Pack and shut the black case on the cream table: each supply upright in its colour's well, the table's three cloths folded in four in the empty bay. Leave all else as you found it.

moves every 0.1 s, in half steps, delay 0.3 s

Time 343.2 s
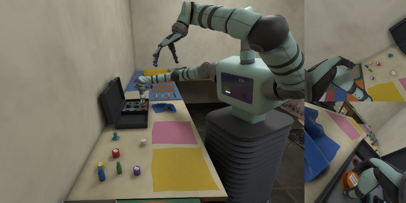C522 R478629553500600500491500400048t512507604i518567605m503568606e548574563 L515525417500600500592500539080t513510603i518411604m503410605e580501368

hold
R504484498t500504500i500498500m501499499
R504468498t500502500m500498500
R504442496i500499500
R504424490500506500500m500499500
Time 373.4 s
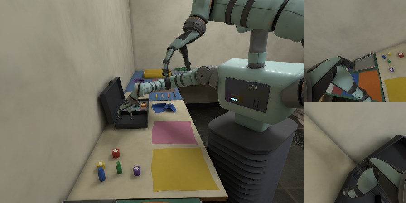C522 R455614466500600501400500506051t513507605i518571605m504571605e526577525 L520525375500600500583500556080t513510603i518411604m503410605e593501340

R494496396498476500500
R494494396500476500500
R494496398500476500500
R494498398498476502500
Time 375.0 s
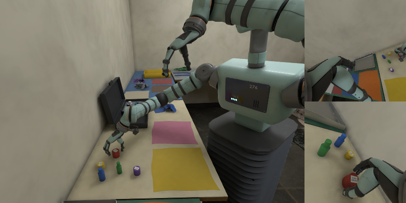C522 R451629411500600500407500463051t513507605i518571605m504571605e512591482 L520525375500600500583500556080t513510603i518411604m503410605e593501340

Rm500495500
Rt500504500i500495500m500495500
Rt500504500i500495500m500495500
Rt500504500i500495500m500495500
Rt500504500i500496500m500495500
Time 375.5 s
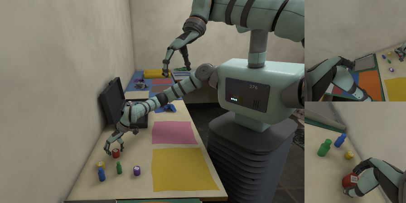C522 R451629411500600500407500463043t513511605i518566605m504567605e512591482 L520525375500600500583500556080t513510603i518411604m503410605e593501340

Rt500504500i500496500m500495500
Rt500501500i500496500m500495500
Rt500500499i500498500m500500499
Rt500506499m500498499
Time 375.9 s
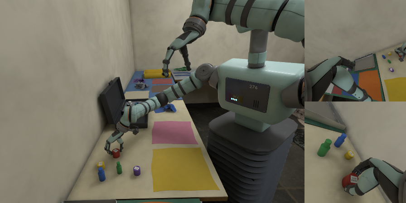C522 R451629411500600500407500463034t513515605i517561605m504562605e512591482 L520525375500600500583500556080t513510603i518411604m503410605e593501340

Rt501513498i500496499m500497499
Rt501516497i500493498m500495499
hold
Ri500492498m500493498
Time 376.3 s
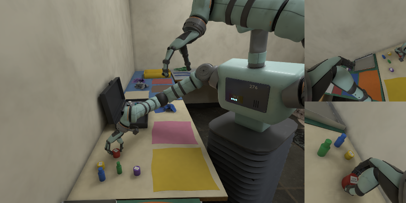C522 R451629411500600500407500463031t513516604i518559605m504560605e512591482 L520525375500600500583500556080t513510603i518411604m503410605e593501340

hold
hold
R504482500
R504464502
R504434508
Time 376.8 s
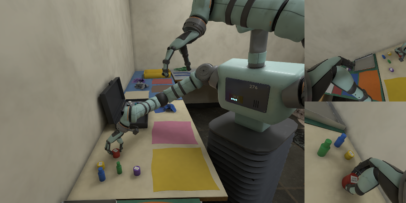C522 R451629411500600500407500463029t513517604i518559605m503560605e512591482 L520525375500600500583500556080t513510603i518411604m503410605e593501340

R505414518500504500500
R514432547500514500500
R521464577500522500500
R522484595500528500500
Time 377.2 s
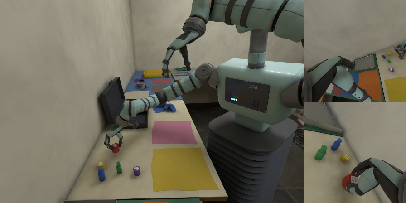C522 R451619412500600500407500463029t513517604i518559605m503560605e511588483 L520525375500600500583500556080t513510603i518411604m503410605e593501340

R522494599500530500500
R524498599502530498500
R524498597502530498500
R524498597500530500500
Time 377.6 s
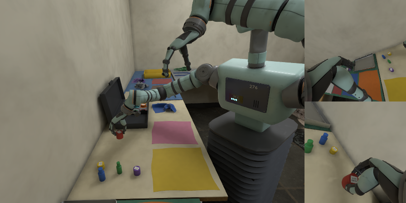C522 R454612426499600500403499477029t513517604i518559605m503560605e513585496 L520525375500600500583500556080t513510603i518411604m503410605e593501340

R524498599500530500500
R524498599502530498500
R524498599502530498500
R524498599500530498500
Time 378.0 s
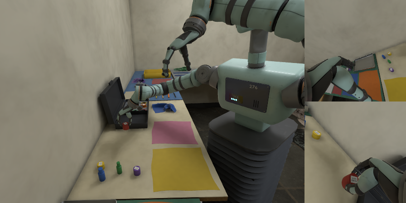C522 R459612450499600499400499502029t513517604i518559605m503560605e519582512 L520525375500600500583500556080t513510603i518411604m503410605e593501340

R524498599500530500500
R524498599502530500500e546478550
R524498601502530500500e548484544
R524498601502530500500e550486540
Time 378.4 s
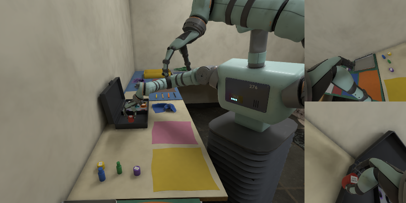C522 R464612472500600499403500524029t513517604i518559605m503560605e528576527 L520525375500600500583500556080t513510603i518411604m503410605e593501340

R524498601502530500500e553494536
R524498599502530498500
R524498599502532498500
R524498601502532500500
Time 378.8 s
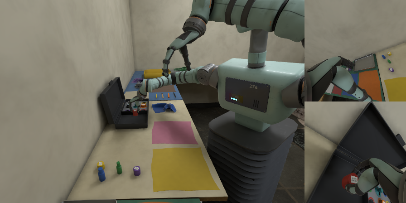C522 R468612493500600499410500545029t513517604i518559605m503560605e539572538 L520524375500600500583500556080t513510603i518411604m503410605e593501340

R526498601502530500500
R526500599502530500500
R524508595500528500500
R517530571500520500500
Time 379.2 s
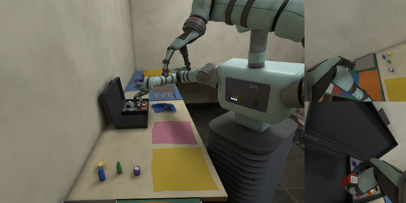C522 R473612512500600499421500561029t513517604i518559605m503560605e551572544 L520525375500600500583500556080t513510603i518411604m503410605e593501340

R510548542502512500500
R507544520502506500500
R504528506
R504510500
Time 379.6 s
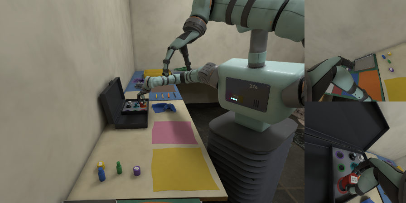C522 R477615531500600499434501575029t513517604i518559605m503560605e560574547 L520524375500600500583500556080t513510603i518411604m503410605e593501340

R504500500t499514497i499492498m501493498
hold
hold
hold
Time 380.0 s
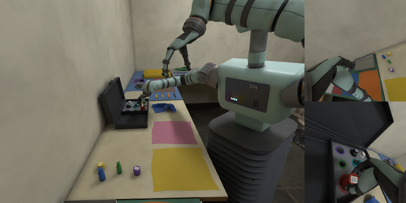C522 R477623533500600500436501577029t513517604i518559605m503560605e562577546 L520525375500600500583500556080t513510603i518411604m503410605e593501340

hold
hold
R500494500
hold
hold
